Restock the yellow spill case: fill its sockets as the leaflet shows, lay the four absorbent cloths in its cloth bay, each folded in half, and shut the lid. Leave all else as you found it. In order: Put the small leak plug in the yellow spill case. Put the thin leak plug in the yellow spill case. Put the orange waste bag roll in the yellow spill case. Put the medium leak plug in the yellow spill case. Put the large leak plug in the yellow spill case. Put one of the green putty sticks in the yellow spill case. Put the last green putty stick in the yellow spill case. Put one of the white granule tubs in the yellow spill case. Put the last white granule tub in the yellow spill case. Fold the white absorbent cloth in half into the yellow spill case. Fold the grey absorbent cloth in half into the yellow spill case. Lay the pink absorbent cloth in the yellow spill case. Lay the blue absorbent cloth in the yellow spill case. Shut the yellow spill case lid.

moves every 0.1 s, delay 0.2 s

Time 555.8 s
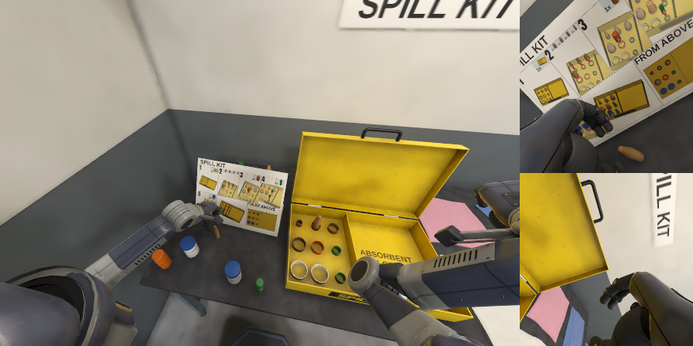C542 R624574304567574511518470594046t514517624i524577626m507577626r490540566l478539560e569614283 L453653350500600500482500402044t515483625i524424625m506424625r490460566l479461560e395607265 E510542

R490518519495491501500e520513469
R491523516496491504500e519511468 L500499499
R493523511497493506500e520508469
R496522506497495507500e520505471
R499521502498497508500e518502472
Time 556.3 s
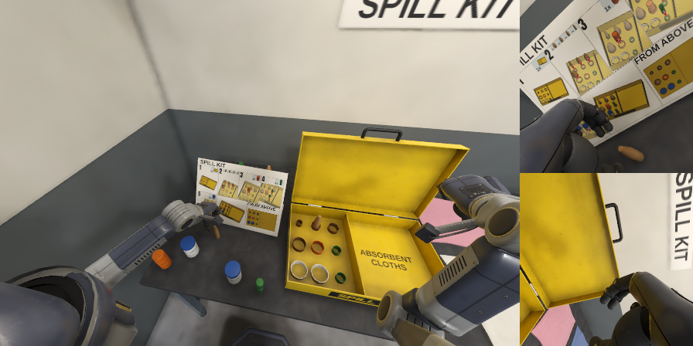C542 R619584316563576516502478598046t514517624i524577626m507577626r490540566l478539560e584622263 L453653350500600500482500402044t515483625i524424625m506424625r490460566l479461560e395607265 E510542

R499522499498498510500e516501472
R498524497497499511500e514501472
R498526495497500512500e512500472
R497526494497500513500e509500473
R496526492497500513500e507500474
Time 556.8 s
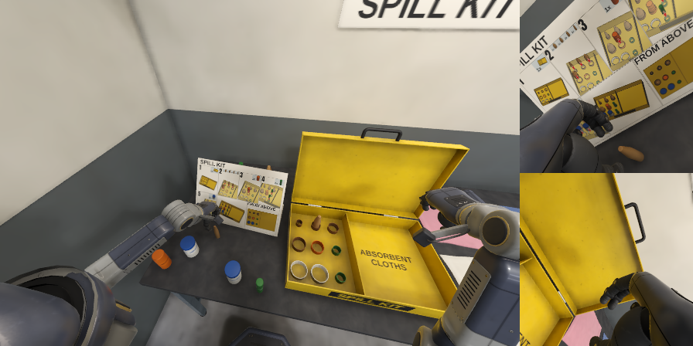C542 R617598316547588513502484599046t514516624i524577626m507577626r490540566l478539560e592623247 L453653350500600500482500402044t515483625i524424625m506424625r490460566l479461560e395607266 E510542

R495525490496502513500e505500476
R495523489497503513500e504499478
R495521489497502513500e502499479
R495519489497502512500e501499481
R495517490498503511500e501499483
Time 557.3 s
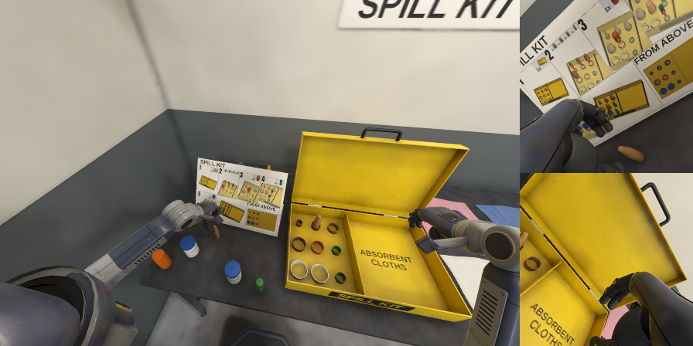C542 R613612311524597506509492599046t514516624i524577626m507577626r490540566l478539560e594623234 L453653350500600500482500402044t515483625i524424625m506424625r490460566l479461560e395607266 E510542

R495515490498504510500e501499484
R496512491498503509500e500498487
R496510492498502508500e499498489
R496508493498502506500e500499492
R497506494499502505500e500500493
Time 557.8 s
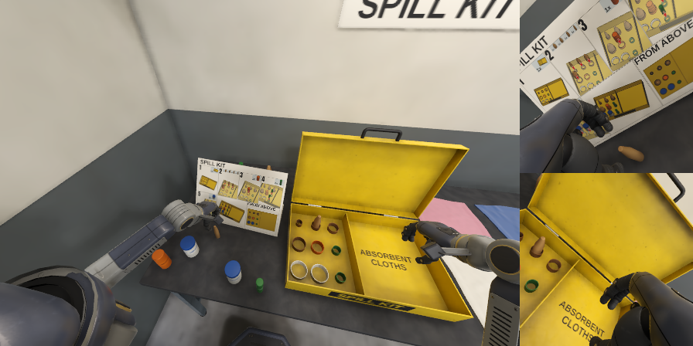C542 R610620306505600501515498599046t514516624i524577626m507577626r490540566l478539560e594623226 L453653350500600500482500402044t515483625i524424625m506424625r490460566l479461560e395607266 E510542

R498504496e500500495
R499502497500501502500e500500498
Re500499500
hold
hold
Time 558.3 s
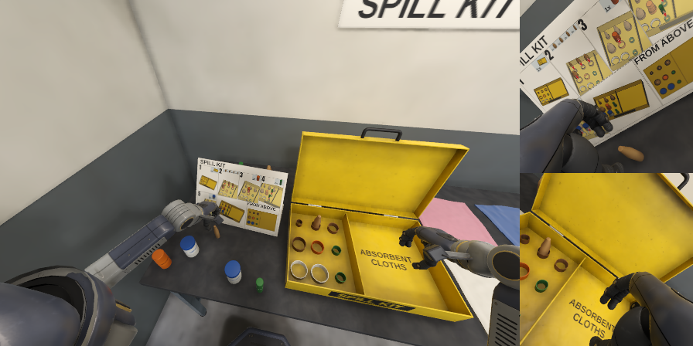C542 R609622305500600500518500598046t514516624i524577626m507577626r490540566l478539560e593623223 L453653350500600500482500402044t515483625i524424625m506424625r490460566l479461560e395607266 E510542

hold
hold
hold
R499499499
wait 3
L500507499t500496499i500501500m500501500
L500516499t500492499i500503500m500504499r500500498l500500498
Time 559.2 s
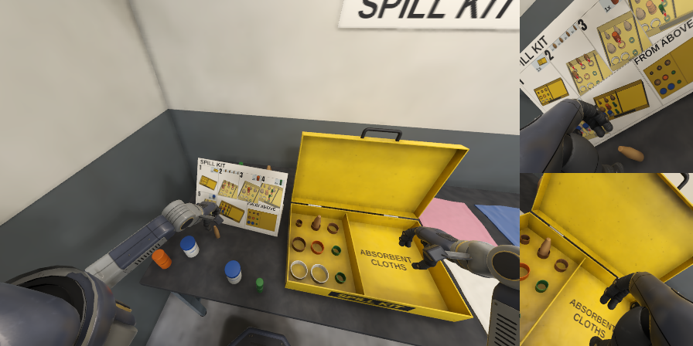C542 R609622305500600500518500598046t514516624i524577626m507577626r490540566l478539560e593623223 L453653350500600500482500402044t515483625i524424625m506424625r490460566l479461560e395607266 E510542

L500523500t500497500i500501500m500501500r500500499l500500499
L500528500t500494499i500503500m500503499r500500499l500500499
L500530500t500503500i500500501m500499500r500500501l500500501
L500528500i500500501e506507498
L500521500i500499500m500499501
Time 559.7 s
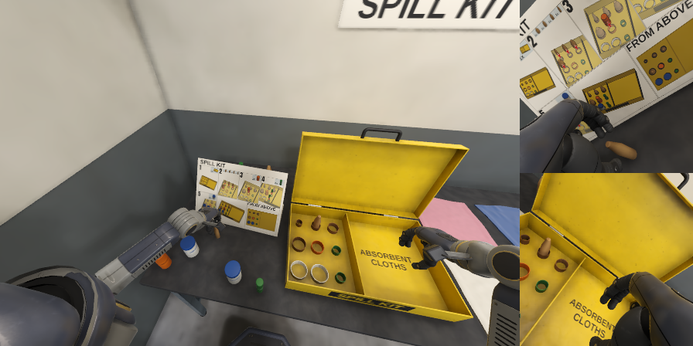C542 R609622305500600500518500598046t514516624i524577626m507577626r490540566l478539560e593623223 L453665350500600499482500402035t515477624i524426625m506426625r490460565l479461559e398610264 E510542

L500514499
R499499499 L500507499
hold
hold
hold
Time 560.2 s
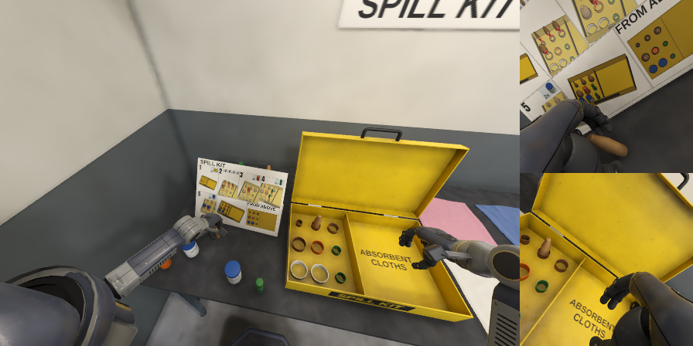C542 R609622305500600500518500598046t514516624i524577626m507577626r490540566l478539560e594623223 L453674351500600500482500402040t515480624i524426625m506425626r490460566l479461560e400613263 E510542

Lt500492500i500509500m500509500
Lt500488500i500512500m500513500
Li500512500m500513500
Lt500490500m500506499
Lt500497501i500506500m500505500
Lt500501500
Lt500498499i499503499m500503499l500500499
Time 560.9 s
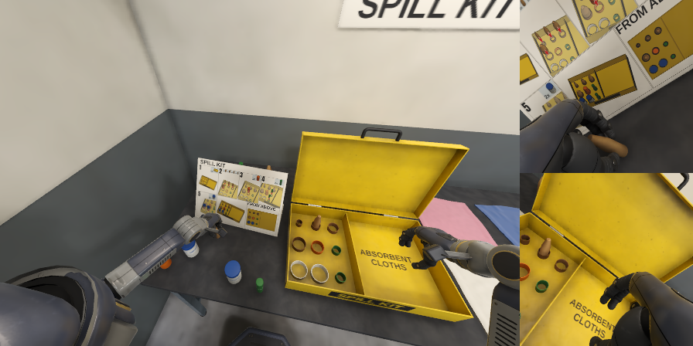C542 R609622305500600500518500598046t514516624i524577626m507577626r490540566l478539560e594623223 L453674351500600500482500402015t515469624i524438626m506439626r490460566l479461560e400613263 E510542

Lt501491496i499504498m500504497r500500497l500500498
Lt502486495i499504498m500504497l501500497
Li499505498
Lt501488496i499508497m500506498r500500497l501499497
Lt501489497
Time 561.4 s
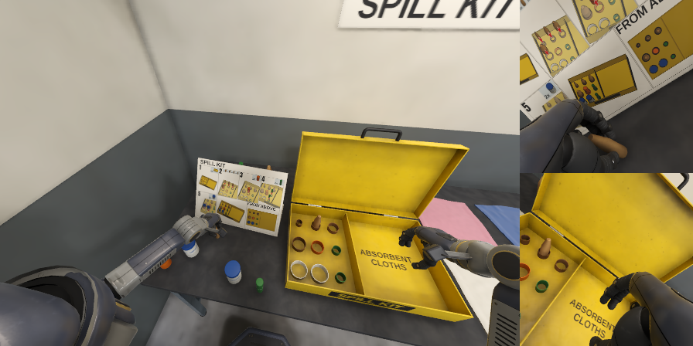C542 R609622305500600500518500598046t514516624i524577626m507577626r490540566l478539560e594623223 L453674351500600500482500402011t515467623i524440625m506441625r490460563l479461557e400613263 E510542

Lr500500497l500500498
Lr500500497l500500498
hold
L500493499t501487496i498507498r499499497l500499498
L500482498
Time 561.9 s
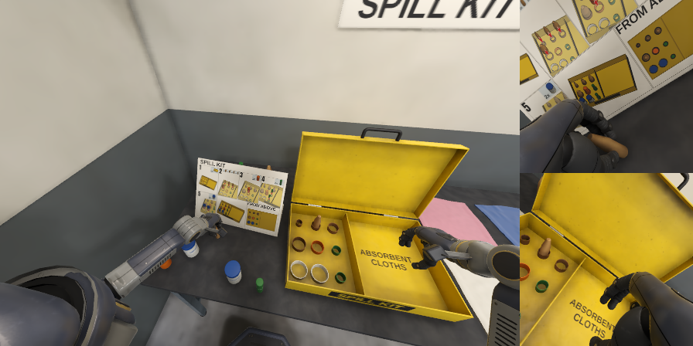C542 R609622305500600500518500598046t514516624i524577626m507577626r490540566l478539560e594623223 L453674351500600500482500402011t515467624i524440625m506442625r491460560l479460554e400613263 E510542

L500470498
L501461498r500499499l500499498
L501456498t501492498i499505499m500503499r500499499e490486510
L502456498t501491498m500504499e490485512
L507461498500501500500t501490497i499507498r500499499e493488515
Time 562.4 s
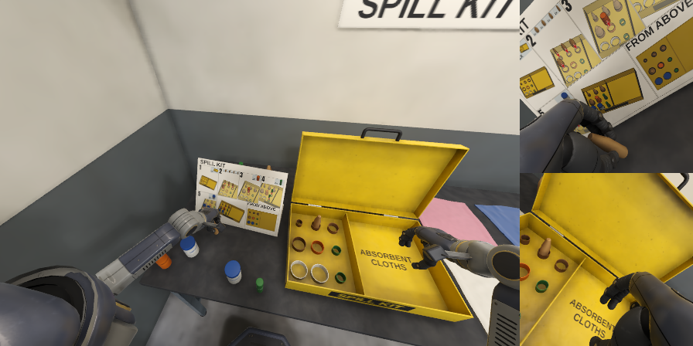C542 R609622305500600500518500598046t514516624i524577626m507577626r490540566l478539560e593623223 L453659350500600500482500402011t515467624i524440625m506441625r490459557l478459552e396608265 E510542

L515469497500502500500t501488497m499506498e498492518
L525479496500503500500t501490497m499505498r500499499e505497522
L535488496500504500500t501492498i499505498m500504498e511501526
L541495496500505500500e516504529
L544497495500506500500e519504530
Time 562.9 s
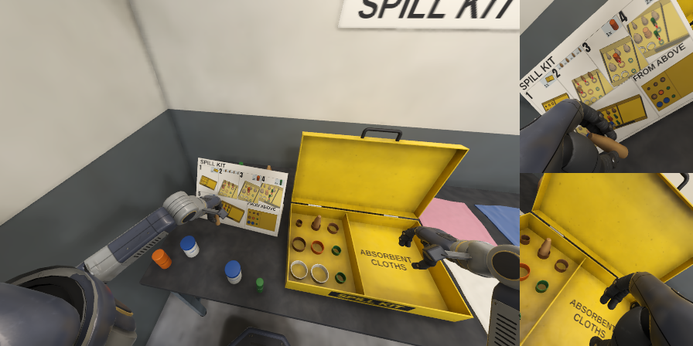C542 R609622305500600500518500598046t514516624i524577626m507577626r490540566l478539560e594623223 L462642349500600500479500402011t515467624i524440626m506442625r490458556l478459551e397605276 E510542

L545498495500506500500e522504530
L545498495500506500500e524503529
L544498495500506500500e526502529
L544498495501506499500e527501527
L544498496501505499500e529499527
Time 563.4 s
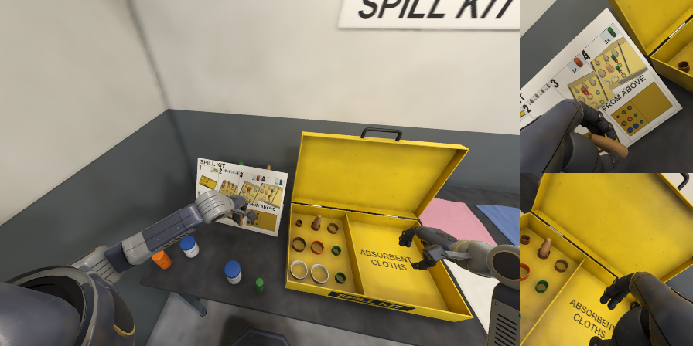C542 R609622305500600500518500598046t514516624i524577626m507577626r490540566l478539560e593623223 L487641347500600499468499405011t515468624i524440625m506442625r490457556l478459551e409607292 E510542

L544498495500505500500e531497527
L544498495500506500500e532496525
L544498496501506499500e533496522
L542498499501505499500e533494520
L540499504500504500500
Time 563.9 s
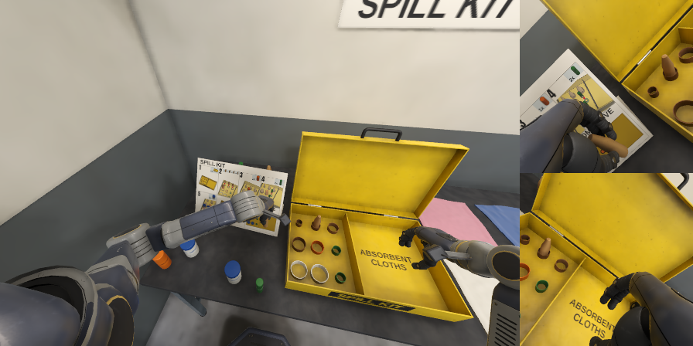C542 R609622305500600500518500598046t514516624i524577626m507577626r490540566l478539560e593623223 L512640345500600500458500409011t515468624i524440625m506442625r490457556l478459551e427605306 E510542

L538500512500504500500t501490497i499506498
L535502520
L533502526501502499500t501489497
L533503528t501488496i498507498m499505498e532485512
L529506527501501499500t501487496
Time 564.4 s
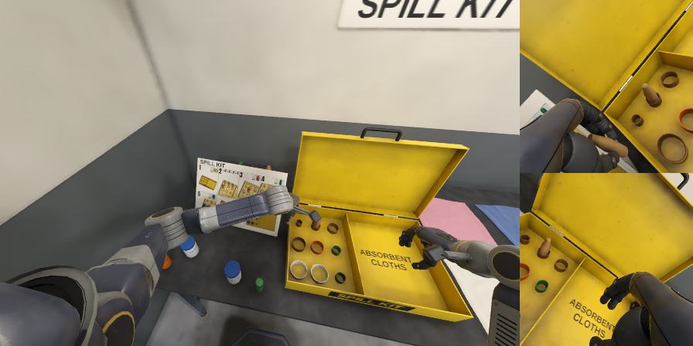C542 R609622305500600500518500598046t514516624i524577626m507577626r490540566l478539560e593623223 L534641351499600500452499412011t516467624i524440625m507442625r490457556l478459551e446600315 E510542

L524511523501501499500
L517521517
L509531511
L502533505
L499526502
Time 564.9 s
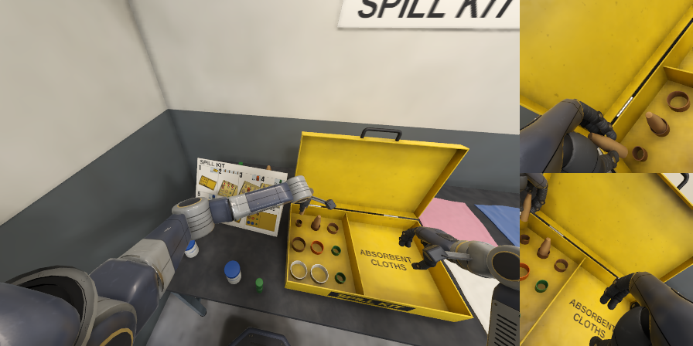C542 R608622304500600500518500598046t514516624i524577626m507577626r490540566l478539560e593623223 L548648364500600500450499413011t515467624i524440626m506442625r490457556l478459551e459597316 E510542

L498516501
hold
L498501499500501500500
hold
L499499499
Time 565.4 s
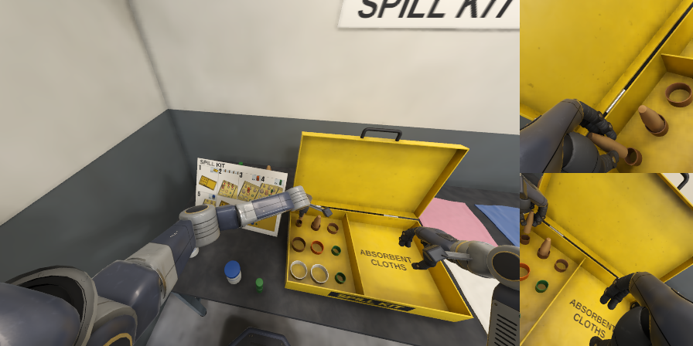C542 R608622304500600500518500598046t514516624i524577626m507577626r490540566l478539560e593623223 L548658365500600500450500413011t515467624i524440626m506442625r490457556l478459551e461600314 E510542

L499500499
L498502499
L498504499500500499500e498500500
L498505499e498500500
L497505499501499499500e499502499
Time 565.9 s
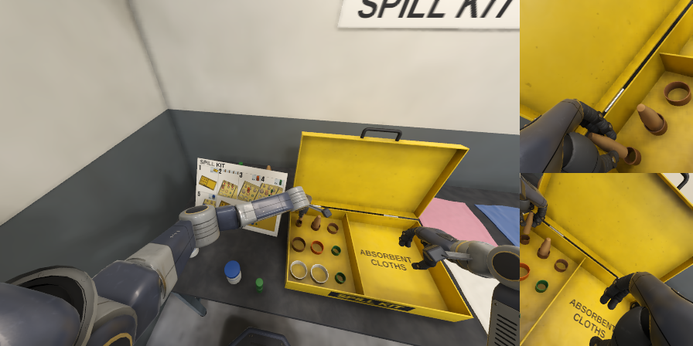C542 R608622304500600500518500598046t514516624i524577626m507577626r490540566l478539560e593623223 L548660365500600500449500414011t515467624i524440626m506442625r490457556l478459551e460600314 E510542

L497505499501500499500
L498504499
L498504499500500499500
L498505499
L498505499
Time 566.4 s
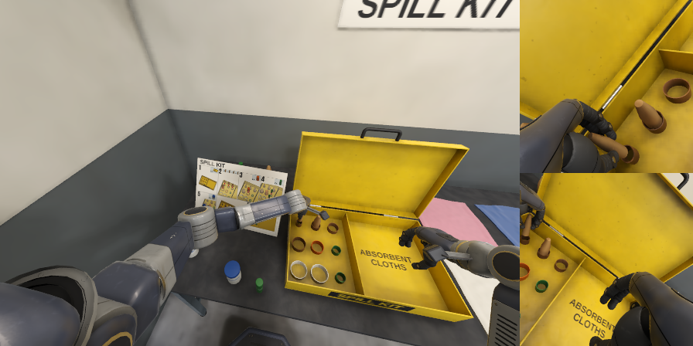C542 R608622304500600500518500598046t514516624i524577626m507577626r490540566l478539560e593623223 L548663365502600501449502414011t515467624i524440626m506442625r490457556l478459551e460602314 E510542

L498505499501500499500
L498505499
L499505499
L499504499
L499504499
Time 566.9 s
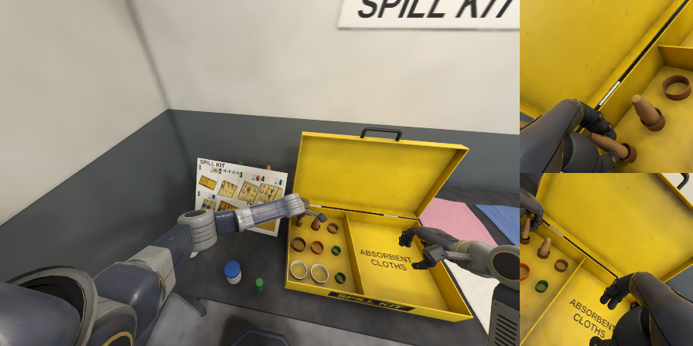C542 R608622304500600500518500598046t514516624i524577626m507577626r490540566l478539560e593623223 L548666365503600501450503414011t515467624i524440626m506442625r490457556l478459551e460603312 E510542

L499505499
L499505499
L499505499
L499505499
L499505499
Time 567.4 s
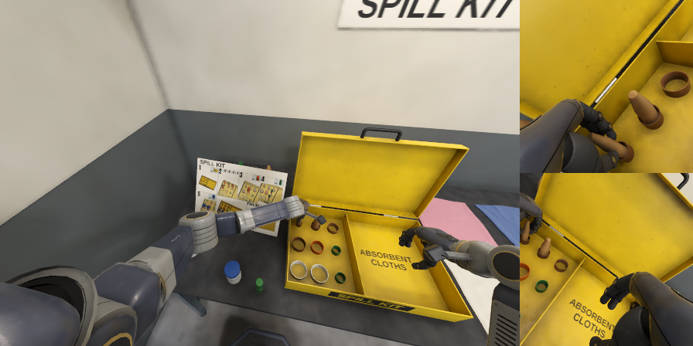C542 R608622304500600500518500598046t514516624i524577626m507577626r490540566l478539560e593623223 L548669365503600501450503414011t515467624i524440626m506442625r490457556l478459551e460604312 E510542

L499505499
L499504499
L499504499t500488496i498509497
L498503499
L498502499
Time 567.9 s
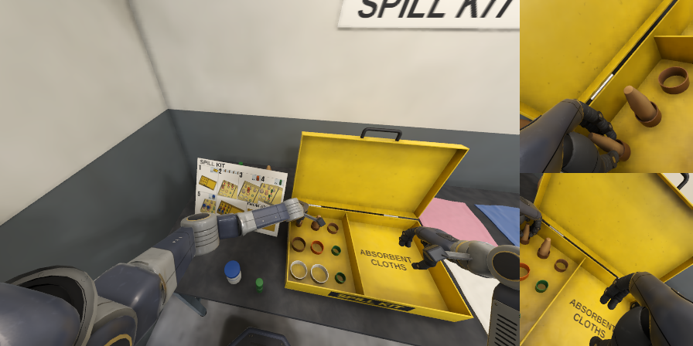C542 R608622304500600500518500598046t514516624i524577626m507577626r490540566l478539560e593623223 L548672365503600502450503414011t515467624i524440626m506442625r490457556l478459551e461605311 E510542

hold
hold
L499499499500500500500
hold
L499500500
hold
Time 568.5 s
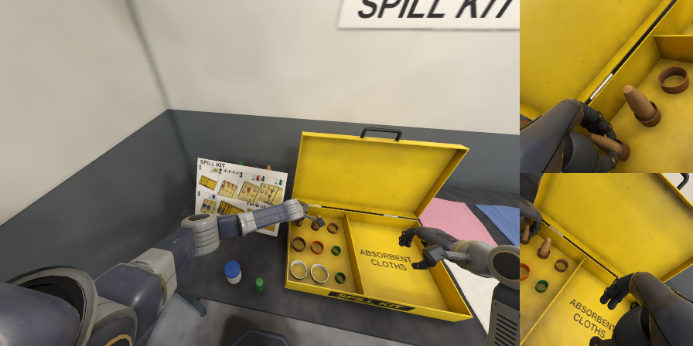C542 R608622305500600500518500598046t514516624i524577626m507577626r490540566l478539560e593623223 L548672365503600502449503414011t514467624i523440625m506442625r490457556l478459551e461605311 E510542

hold
Lt501489497i499508497
Lt501495499i500504499m500502499
Lt500501500i500499500m500499500
Lt500501500i500498500m500498500
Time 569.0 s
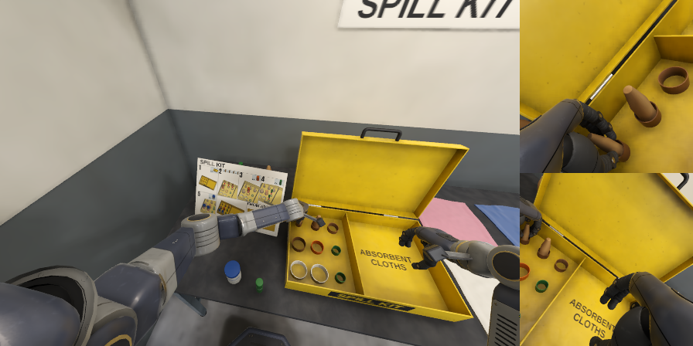C542 R608622305500600500518500598046t514516624i524577626m507577626r490540566l478539560e593623223 L548672365503600502449503414011t514467624i524441625m506442625r490457556l478459551e461605311 E510542

Lt500503500i499497500m500497500
Lt500503500i499496500m500496500
Lt500509500i500490500m500490500r500501502l500501502
Lt500507500m500490500r500501504l500501503
Lt501505500r500503505l501502506
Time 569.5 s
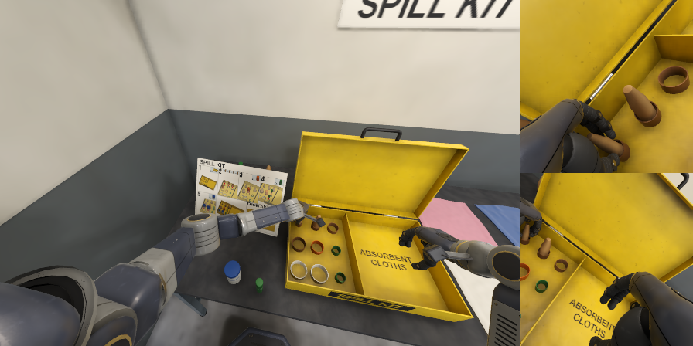C542 R608622304500600500518500598046t514516624i524577626m507577626r490540566l478539560e593623223 L548672365503600502449503414021t514472624i523435625m506436625r490458556l478459551e461605311 E510542

Lt501502500m501497500r500501506l500500504
Ll500501502
Lr500500504l500500502
hold
Lr500500502
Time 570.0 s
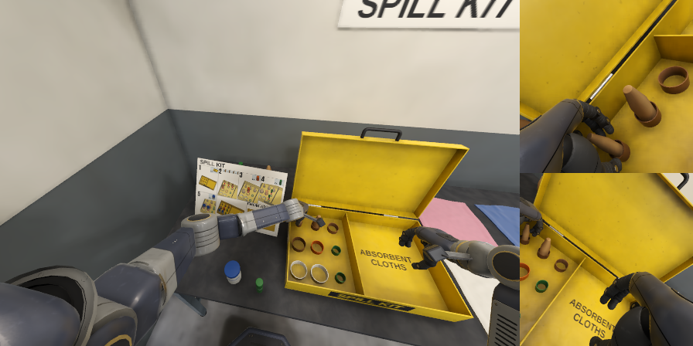C542 R608622304500600500518500598046t514516624i524577626m507577626r490540566l478539560e593623223 L548672365503600502449503414034t515477624i524429625m506429625r490460564l478461557e461605311 E510542

Ll500500502
Lr500500501
hold
Ll501500501
L498499499
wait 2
L498498499
L498489499
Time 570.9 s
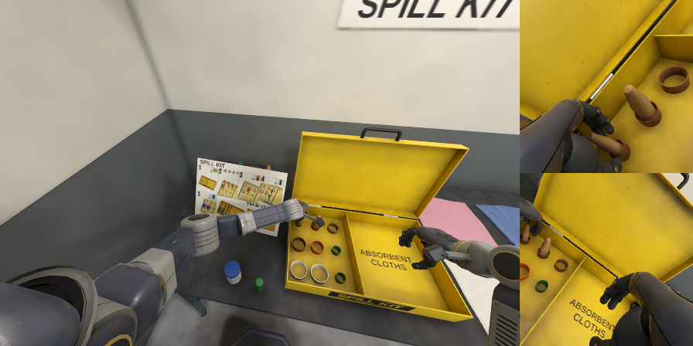C542 R608622304500600500518500598046t514516624i524577626m507577626r490540566l478539560e593623223 L548672365503600502449503414034t515477624i524429625m507429625r490460566l479461560e461605311 E510542

L499477499499500501500
L500465499
L500457498499500501500
L498454497499499501500e496483512
L497455496500499502500t500505500i500496500m500495500
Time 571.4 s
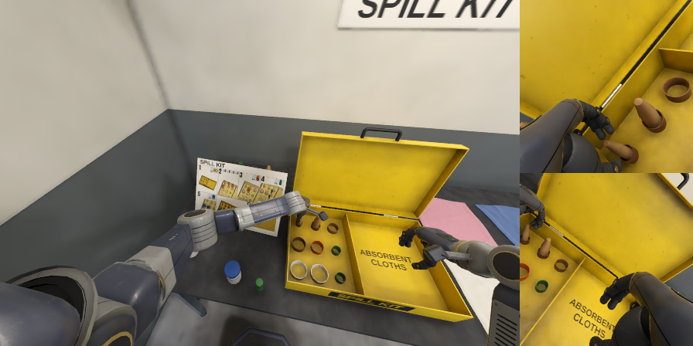C542 R608622304500600500518500598046t514516624i524577626m507577626r490540566l478539560e593623223 L548658365502600501450501414034t515477624i524428625m507429625r490460566l479461560e459601314 E510542

L492458493500498501500t500513500i500487500m500487500
L488459489499497501500t500516500i500485500m500485500
L484461485499496501500e489490506
L481463482500495500500e487490506
L479463481500494500500
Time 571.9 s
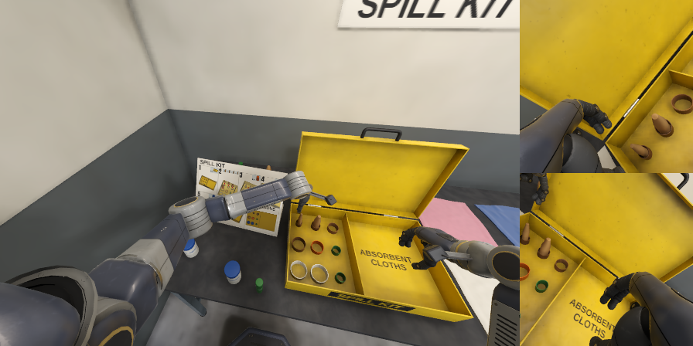C542 R608622304500600500518500598046t514516624i524577626m507577626r490540566l478539560e593623223 L543635360500600500454500411062t515492624i524414626m507415625r490460566l479461560e454595318 E510542

L478464481499494500500
L476466483499494500500
L474468484500493501500
L469473486500492501500e485491503
L465478489499492500500
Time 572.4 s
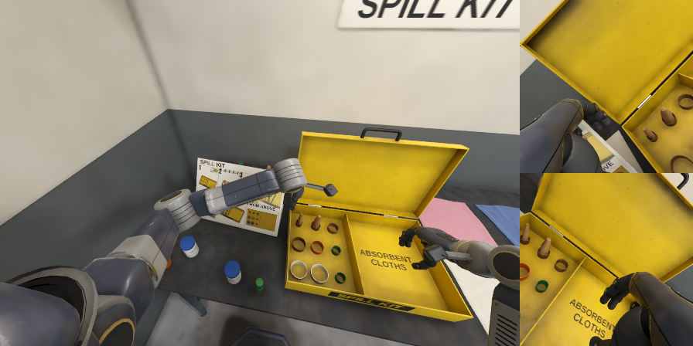C542 R609622304500600500518500598046t514516624i524577626m507577626r490540566l478539560e593623223 L531616351500600501465501406066t515494624i524413625m507413625r490460566l479461560e447591320 E510542

L460483492499492500500
L457486493499491500500
L455487494499490500500
L455488495500490501500e474499493
L456488495500490501500e469491494
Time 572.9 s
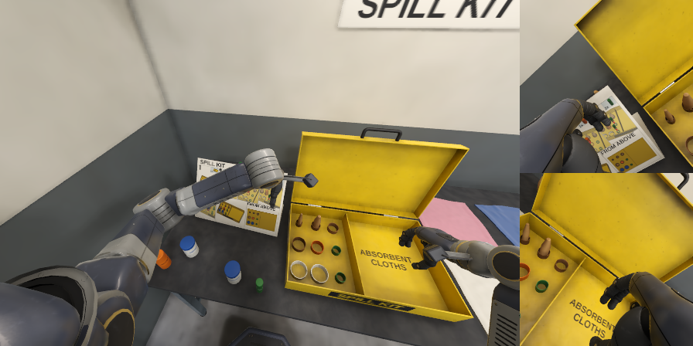C542 R609622304500600500518500598046t514516624i524577626m507577626r490540566l478539560e593623223 L509606346501600500481500402066t515494624i524413625m507413625r490460566l479461560e434591318 E510542

L456487495499490500500e462478495
L455487494499490500500e457469493
L455488494500491500500e455467487
L456487495500491500500e456464482
L456487495499490500500e459460478
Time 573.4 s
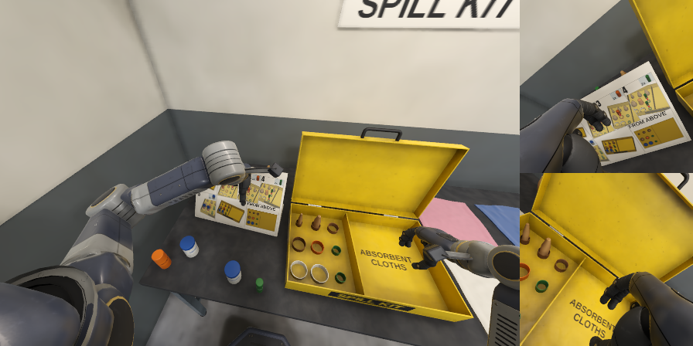C542 R609622304500600500518500598046t514516624i524577626m507577626r490540566l478539560e593623223 L485599344500600501499501400066t515494624i524413625m507413625r490460566l479461560e412579313 E510542

L456487494499490500500e458459471
L456487494500491500500e465469467
L456487494500491501500e469476465
L458488494500491501500e474481466
L468491496500493500500e483489472
